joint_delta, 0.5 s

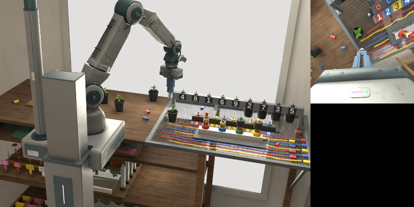R joints 44 26 12 107 -7 49 -4, 457 -270 195, -1 0 -100, -41 -91 0, 7. Torso joints 598. Base. Camera -1425 -669 962, 89 22 -40, 26 -97 3

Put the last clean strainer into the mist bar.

R632583518361474561267494 B500500500
